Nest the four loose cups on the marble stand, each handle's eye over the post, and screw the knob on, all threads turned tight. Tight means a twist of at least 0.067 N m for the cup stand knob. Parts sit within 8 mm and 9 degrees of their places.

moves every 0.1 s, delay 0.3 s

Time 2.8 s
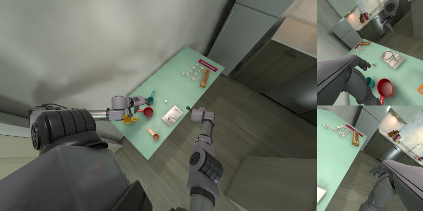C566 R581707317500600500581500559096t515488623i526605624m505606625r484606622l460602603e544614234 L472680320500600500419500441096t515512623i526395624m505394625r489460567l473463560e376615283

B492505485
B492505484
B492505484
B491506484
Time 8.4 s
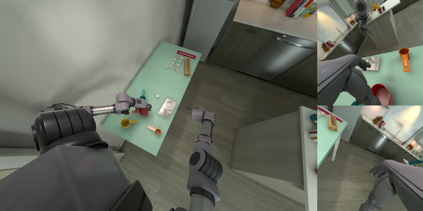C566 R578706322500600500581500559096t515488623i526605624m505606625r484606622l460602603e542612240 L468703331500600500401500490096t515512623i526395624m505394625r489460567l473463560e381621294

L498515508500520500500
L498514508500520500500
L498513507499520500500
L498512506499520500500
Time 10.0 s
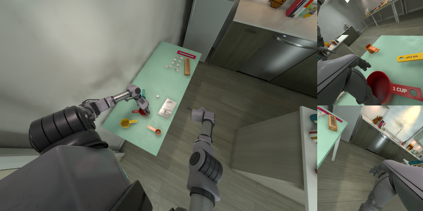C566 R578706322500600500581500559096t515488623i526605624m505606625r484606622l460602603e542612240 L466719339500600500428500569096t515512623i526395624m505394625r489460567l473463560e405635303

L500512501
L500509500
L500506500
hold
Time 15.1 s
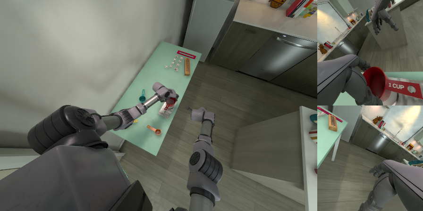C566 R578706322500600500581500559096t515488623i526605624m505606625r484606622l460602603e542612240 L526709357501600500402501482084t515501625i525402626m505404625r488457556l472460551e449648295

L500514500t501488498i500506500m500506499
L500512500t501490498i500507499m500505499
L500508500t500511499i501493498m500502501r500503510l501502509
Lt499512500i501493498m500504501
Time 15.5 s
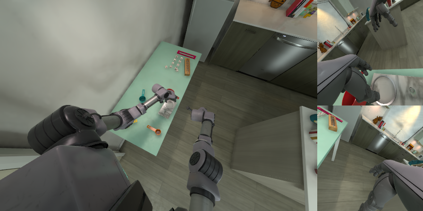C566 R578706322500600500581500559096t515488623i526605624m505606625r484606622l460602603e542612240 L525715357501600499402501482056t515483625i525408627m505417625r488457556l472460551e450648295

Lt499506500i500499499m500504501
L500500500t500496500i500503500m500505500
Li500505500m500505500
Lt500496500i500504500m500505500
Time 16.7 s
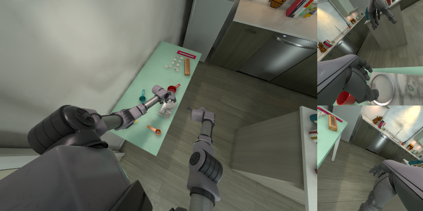C566 R578706322500600500581500559096t515488623i526605624m505606625r484606622l460602603e542612240 L525717357501600500402501482040t515480625i524416626m505434625r489460566l473462560e451648295

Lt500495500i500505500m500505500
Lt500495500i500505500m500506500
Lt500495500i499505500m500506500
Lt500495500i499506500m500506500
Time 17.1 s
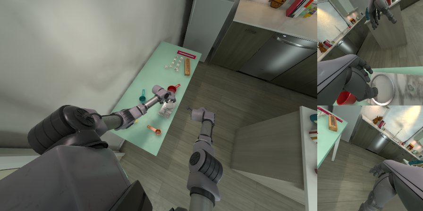C566 R578706322500600500581500559096t515488623i526605624m505606625r484606622l460602603e542612240 L525717357501600500402501482027t515474625i523422626m505441626r489460566l473462560e451648295

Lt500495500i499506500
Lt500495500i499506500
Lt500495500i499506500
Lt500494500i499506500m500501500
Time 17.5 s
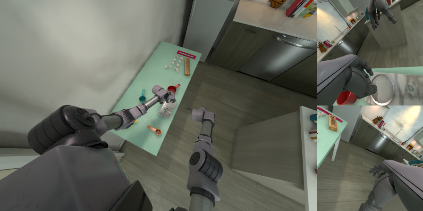C566 R578706322500600500581500559096t515488623i526605624m505606625r484606622l460602603e542612240 L525717357501600500402501482016t515469625i523429626m505448626r489460566l473462560e451648295

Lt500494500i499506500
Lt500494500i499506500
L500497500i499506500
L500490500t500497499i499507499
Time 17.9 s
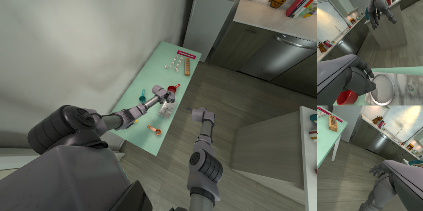C566 R578706322500600500581500559096t515488623i526605624m505606625r484606622l460602603e542612240 L525717357501600500402501482004t515462625i522436626m505449626r489460566l473462560e451648295

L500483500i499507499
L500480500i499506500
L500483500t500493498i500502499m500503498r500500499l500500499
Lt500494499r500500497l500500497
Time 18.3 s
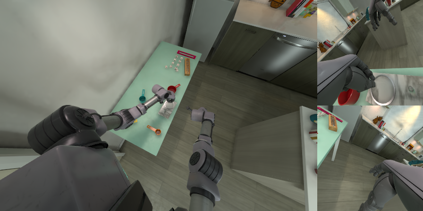C566 R578706322500600500581500559096t515488623i526605624m505606625r484606622l460602603e542612240 L525715357501600500402501482000t516458625i521445625m505449626r489460566l473462560e450648295

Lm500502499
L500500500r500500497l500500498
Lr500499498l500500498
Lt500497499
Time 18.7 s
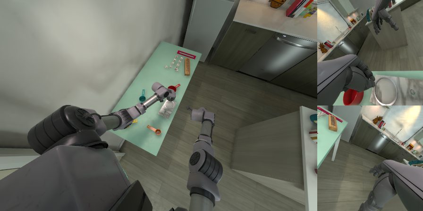C566 R578706322500600500581500559096t515488623i526605624m505606625r484606622l460602603e542612240 L525709357501600500402501482000t515457625i521446625m505450625r489460563l473462557e448648295

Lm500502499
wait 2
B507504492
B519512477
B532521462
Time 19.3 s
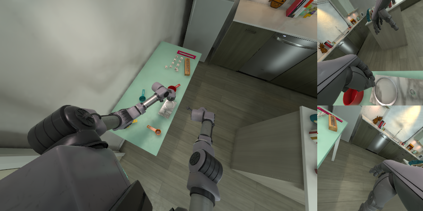C566 R578706322500600500581500559096t515488623i526605624m505606625r484606622l460602603e542612240 L525709357501600500402501482000t515457625i521445625m505450626r489459561l473462555e448648295

B542526452
B544527449
B541525452
B531520463
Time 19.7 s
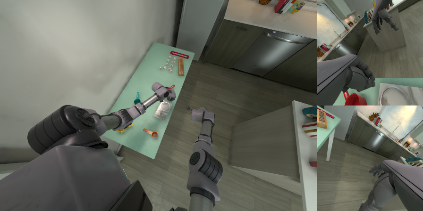C566 R583702323500600500583500556096t515488623i526605624m505606625r484606622l460602603e544608241 L531705359501600500401501485000t515457625i521445625m505450626r489459561l473462555e452644299

B518511479
hold
hold
hold
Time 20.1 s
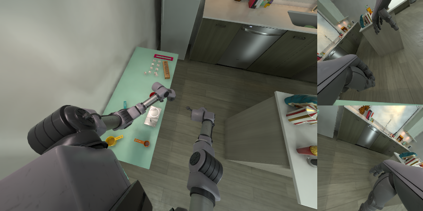C566 R577705322500600500582500557096t515488623i526605624m505606625r484606622l460602603e538612240 L524708358501600500401501484000t515457625i521445625m505450626r489459561l473462555e446648297

hold
hold
hold
hold
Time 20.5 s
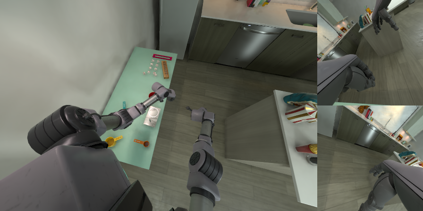C566 R574706321500600500581500558096t515488623i526605624m505606625r484606622l460602603e537612239 L521709356501600499401501483000t515457625i521445625m505450626r489459561l473462555e444648295

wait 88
L499500501500492500500t500497499i500501500m500501499
L497500501500485500500t499513502i501487503m500486503r500500501l500500501
L495501501500482500500t499539502i503468503m500464504r500500503l500500503
L494501503500481500500t500552498i504459500m500449499r500501504l500500504
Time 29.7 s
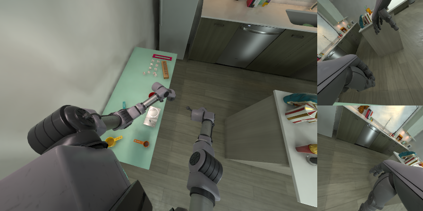C566 R574706321500600500581500558096t515488623i526605624m505606625r484606622l460602603e537612239 L521709356501600500402501482000t515457625i521445625m505450626r489459561l473462555e444648294

L493501504500481500500t501541496i503465497m500462497
L492501504501481500500i502480496m500479496r500500502
L490502505501482500500m500493498
L489502505500481500500
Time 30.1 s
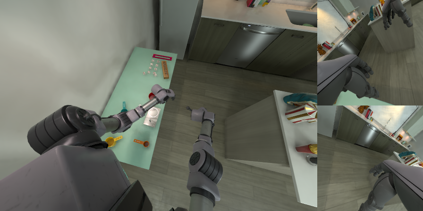C566 R574706321500600500581500558096t515488623i526605624m505606625r484606622l460602603e537612239 L519709357501600499410501456077t515499626i525408628m505406628r489460565l473462559e442650289

L488502506500481501500
L488502507500481501500
L487503507500482500500
L486503507501482500500
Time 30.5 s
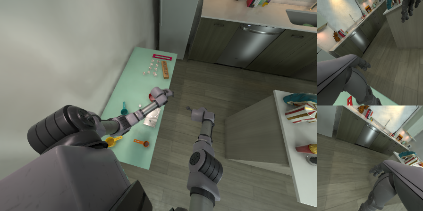C566 R574706321500600500581500558096t515488623i526605624m505606625r484606622l460602603e537612239 L515710360501600500426501433096t515512623i526395624m505393625r489460566l473462560e441651285

L485503507500482500500
L485503508500481501500
L484502509500481501500
L485502508500481500500
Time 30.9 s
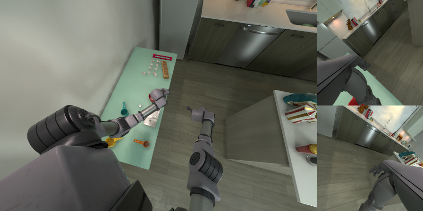C566 R574706321500600500581500558096t515488623i526605624m505606625r484606622l460602603e537612239 L510710362501600500444501417096t515512623i526395624m505393625r489460566l473462560e440651284

L484503508500482500500
L484504508501481500500
L485503509501481501500
L485504508500482501500
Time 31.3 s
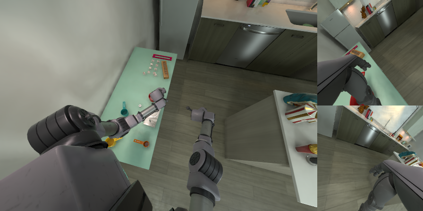C566 R574706321500600500581500558096t515488623i526605624m505606625r484606622l460602603e537612239 L503712366501600500469500405096t515512623i526395624m505393625r489460566l473462560e440651284

L485503508500482500500
L485503508500481500500
L486504508500481500500
L487504507500482500500
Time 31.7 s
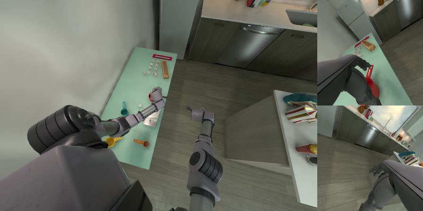C566 R574706321500600500581500558096t515488623i526605624m505606625r484606622l460602603e537612239 L496713370500600500496500400096t515512623i526395624m505393625r489460566l473462560e441651285

L487504506500482501500
L488503506500481501500
L490503506500481500500
L491504505500481500500
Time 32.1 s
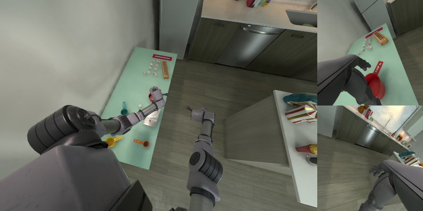C566 R574706321500600500581500558096t515488623i526605624m505606625r484606622l460602603e537612239 L490715373501600500523500403096t515512623i526395624m505393625r489460566l473462560e443650288

L492504504500482501500
L494504503500482500500
L495505503500482500500
L495506502500484500500
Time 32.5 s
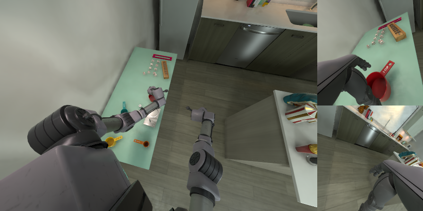C566 R574706321500600500581500558096t515488623i526605624m505606625r484606622l460602603e537612239 L485716375500600500550500413096t515512623i526395624m505393625r489460566l473462560e447649292

L498503501500490501500
L499501500
hold
hold
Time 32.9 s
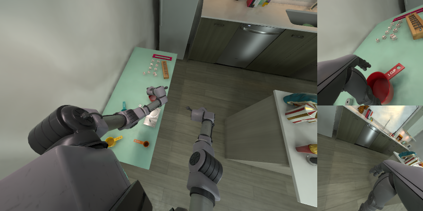C566 R574706321500600500581500558096t515488623i526605624m505606625r484606622l460602603e537612239 L483718377500600500570500429096t515512623i526395624m505393625r489460566l473462560e453646296

L499507500
L499514500499500499500
L500516500
L500513500500500500500
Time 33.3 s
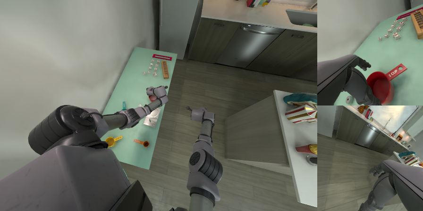C566 R574706321500600500581500558096t515488623i526605624m505606625r484606622l460602603e537612239 L483719377500600500572501431096t515512623i526395624m505393625r489460566l473462560e455645296

L500509500
L500506500
hold
L500501500
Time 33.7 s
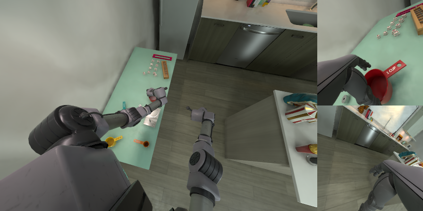C566 R574706321500600500581500558096t515488623i526605624m505606625r484606622l460602603e537612239 L482725377500600499573500431096t515512623i526395624m505393625r489460566l473462560e457644298

hold
hold
Lt500498500i500502500m500502500
Lt500495501i500505501m500505500
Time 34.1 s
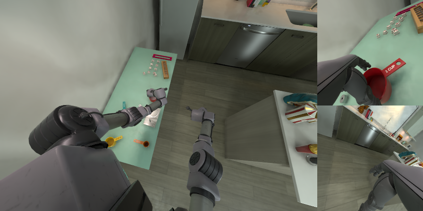C566 R574706321500600500581500558096t515488623i526605624m505606625r484606622l460602603e537612239 L483726377500600500573500431096t515512623i526395624m505393625r489460566l473462560e458644298

Lt500494501i499505500m500506500
Lt500493501i499507500m500506500
Lt500493500i499506500m500506500
Lt500494500i499506500m500506500
Lt499500500i500501500m500506500
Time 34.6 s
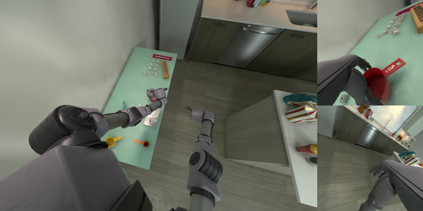C566 R574706321500600500581500558096t515488623i526605624m505606625r484606622l460602603e537612239 L483726377500600500573500431094t515508624i525400625m505398625r489460566l473462560e458644298

Lt500494501i500503501m500502500
Lt500485501i500506501m500504500r500500498l500500498
Lt501477501i499510501m500507500r500500497
Lt501477501i499512501m500510500r500500497l500500497
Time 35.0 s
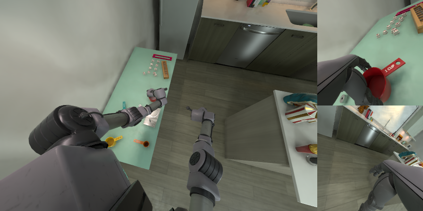C566 R574706321500600500581500558096t515488623i526605624m505606625r484606622l460602603e537612239 L483726377500600500573500431085t515504624i525404625m505404625r489460566l473462560e458644298

Lr500500497
Lr500500497l500500498
Lt502479501r500500497l500500498
hold
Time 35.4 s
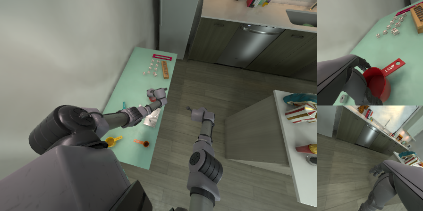C566 R574706321500600500581500558096t515488623i526605624m505606625r484606622l460602603e537612239 L483726377500600500573500431082t515501624i525405625m505404625r489460563l473462557e458644298

L500499500500501500500r500499497l500499498
L500493499500505500500
L500487499500511500500r500499497l500499498
L500487497500515500500
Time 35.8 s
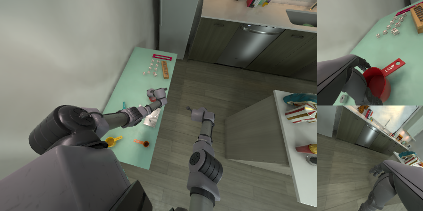C566 R574706321500600500581500558096t515488623i526605624m505606625r484606622l460602603e537612239 L483726377500600500572500431082t515501624i525405625m505404625r489460560l473462555e458644298

L500490496500518500500
L500493495500519500500r500498499l500499498
L500493494500520500500
L501493493500520499500
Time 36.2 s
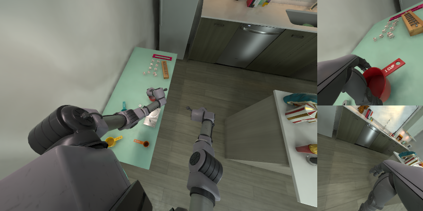C566 R574706321500600500581500558096t515488623i526605624m505606625r484606622l460602603e537612239 L483722376500600500562500422082t515501624i525405625m505404625r488458557l472461553e452647294

L501493492500520499500
L500493491500519500500
L500493490500519500500
L500494489500520500500
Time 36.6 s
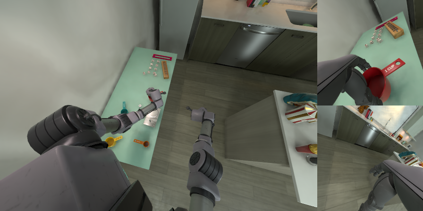C566 R574706321500600500581500558096t515488623i526605624m505606625r484606622l460602603e537612239 L483719373500600500537500407082t515501624i525405625m505404625r488457556l472460551e441650289

L500494489500520500500
L500494488500519500500
L500494488500519499500
L500494487499519499500
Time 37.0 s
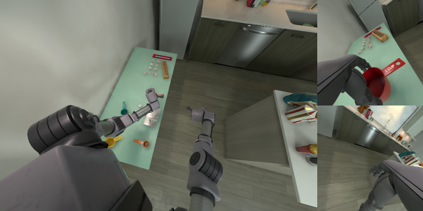C566 R574706321500600500581500558096t515488623i526605624m505606625r484606622l460602603e537612239 L483716369499600500505500400082t515501624i525405625m505404625r488457556l472460551e429651284

L500494487499519500500
L501494487500519500500
L501494487500520500500
L500495486500520500500
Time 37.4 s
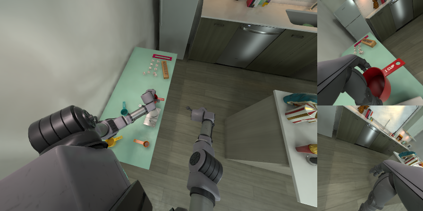C566 R574706321500600500581500558096t515488623i526605624m505606625r484606622l460602603e537612239 L483713364500600500480500402082t515501624i525405625m505404625r488457556l472460551e422650281

L500495486500520500500
L501495486499519499500
L501495486499519499500
L500496486500519500500
